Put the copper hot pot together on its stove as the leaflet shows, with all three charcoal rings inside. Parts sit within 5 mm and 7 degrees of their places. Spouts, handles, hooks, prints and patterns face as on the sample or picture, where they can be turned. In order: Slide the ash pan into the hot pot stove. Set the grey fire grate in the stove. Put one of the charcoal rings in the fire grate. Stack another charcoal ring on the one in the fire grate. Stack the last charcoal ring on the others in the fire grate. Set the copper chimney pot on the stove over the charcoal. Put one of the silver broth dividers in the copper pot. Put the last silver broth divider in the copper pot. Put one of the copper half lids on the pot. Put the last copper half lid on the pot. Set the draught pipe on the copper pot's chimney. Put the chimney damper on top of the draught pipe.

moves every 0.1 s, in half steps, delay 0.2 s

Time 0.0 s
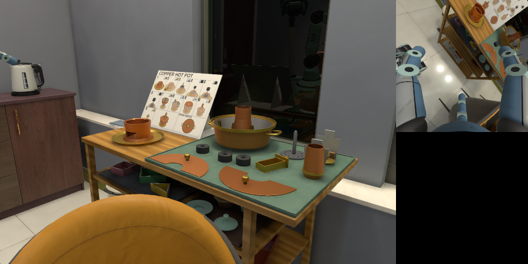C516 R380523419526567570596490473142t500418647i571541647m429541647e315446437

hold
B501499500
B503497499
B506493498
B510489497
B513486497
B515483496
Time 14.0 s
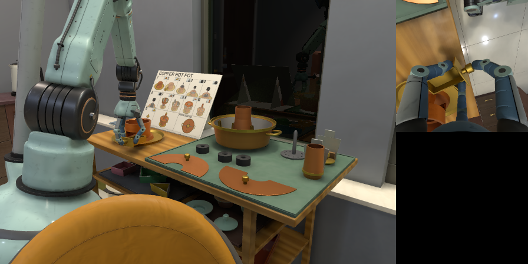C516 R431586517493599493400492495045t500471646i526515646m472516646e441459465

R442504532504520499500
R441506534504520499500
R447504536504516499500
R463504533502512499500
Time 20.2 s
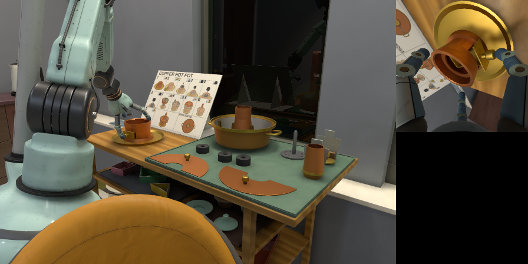C516 R429579556526582551404528503133t500426647i565537646m435537647e431462471

hold
R495482490t500506500i495497500m505498500
R494462479t500512500i490494500m510495500
R515454471498502499500i490495500m510495500
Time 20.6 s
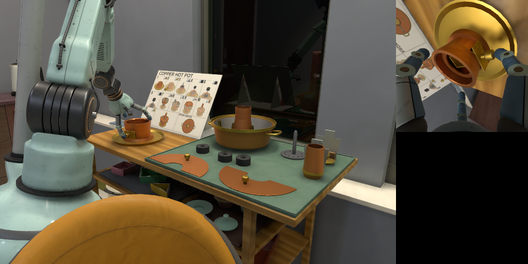C516 R429577556526582551404528503130t500427647i563536647m436537647e431461469

R544456465t500508500i490495500m509494500
R573468460498502501500t500504500i490494500m510494500
R589484454498502501500t500504500i490494500m510494500
R596490452496504499500t500505500i490494500m510495500
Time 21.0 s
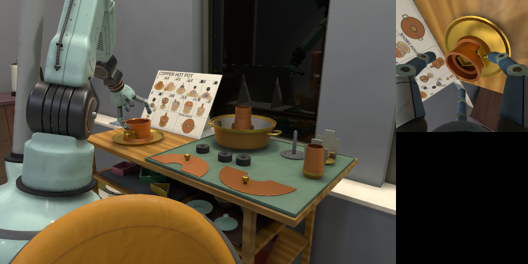C516 R437568548526583550404528504104t500439647i551530647m448530647e436455458

R596490452497504497500t500507500i490494500m510494500
R598490453495504494500t500508500i490494500m510494500
R595490456496506493500t500509500i490494500m510494500
R596490460495506490500t500509500i489494500m511494500
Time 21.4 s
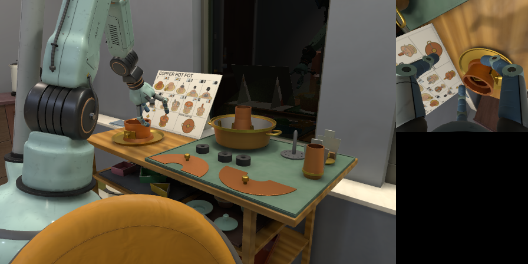C516 R459566537529583547405530506080t500446647i539522647m460523647e442451448

R598492459493506489500t500511500i489494500m511494500
R598490461493508489500t500512500i489494500m511494500
R599490464493508489500t500512500i490494500m511494500
R600490466490506491500t500513500i495497500m505497500
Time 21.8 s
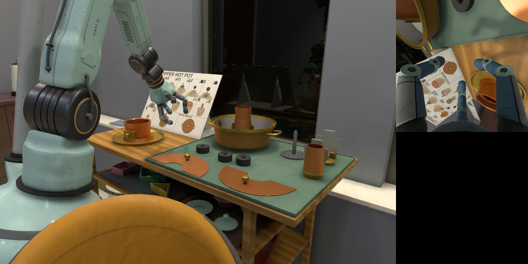C516 R481564528537583542407537508053t500459647i527516647m473516647e445450443

R602490467490506491500t500513500i496498500m505497500
R602490469490508491500t500502499i496498499m504498499
R604488469492508491500t500504498i492495497m509495497
R603490471492506493500t500503499i498498499m502498499
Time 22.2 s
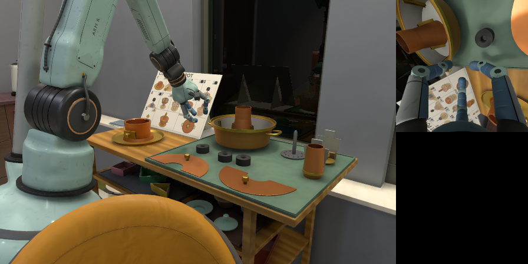C516 R503562520544583535410543510033t500473647i520512647m480512647e449451442

R604490474492506493500t500508498i495497497m506496497
R604488474492506493500t500510498i492495496m508495496
R606488474491506495500t500501501i504502501m496502501
R605490478t500499501i501501501m498501501
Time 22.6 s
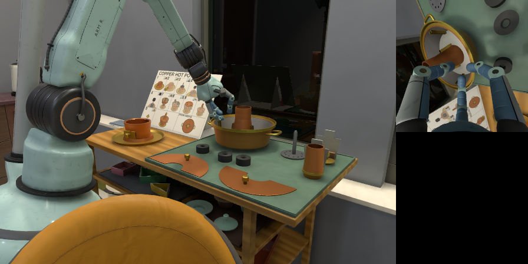C516 R526560514548583528413547511019t500479645i514508644m487508644e455454444

R607490479496504499500t500496502i507505503m492505503
R609490479498504501500i504503502
R607490479499502504500t500499501
R606490480501500504500
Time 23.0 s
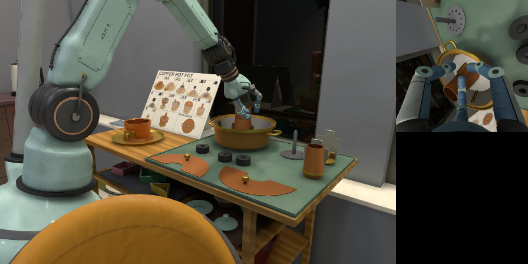C516 R550558509548584523412547512027t500477646i518511646m482511646e464459447

R606492482503502505500
R601506485503502505500
R590522486
R564538488502500501500
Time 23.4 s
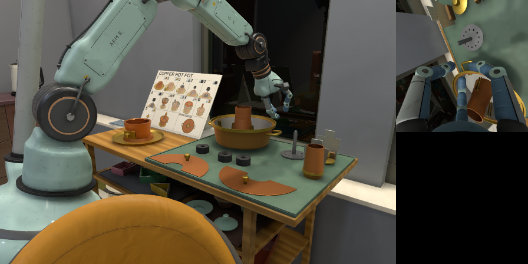C516 R572557506544586524410542513030t500477647i519511647m480511646e478468449

R536542492502502501500
R516528496
hold
hold
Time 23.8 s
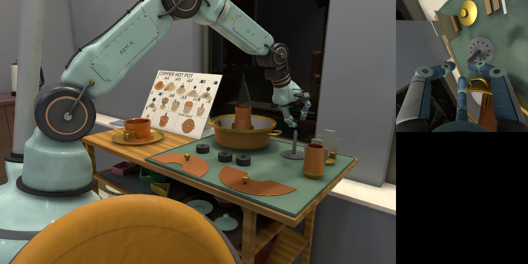C516 R582564504543587525410541514030t500477647i519511647m480512646e486476450

hold
R500514500
R500530500
R500538500
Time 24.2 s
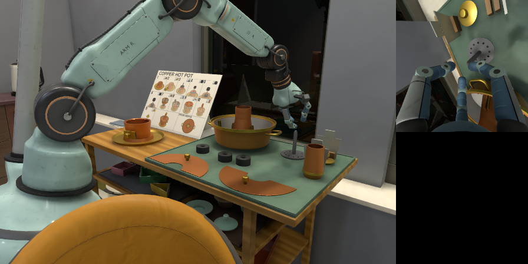C516 R582566504544586525410541514030t500477647i519511647m480512646e486476450

R500538500
R500536500
R500528500
R500514500
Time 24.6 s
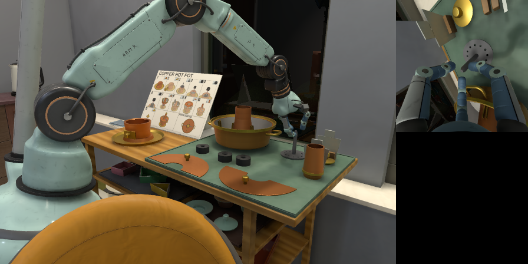C516 R582574504544586525410541514030t500477647i519511647m480512646e488479452

hold
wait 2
Rt500505500i496497500m503498501
hold
Rt500505500i496497500m504498500
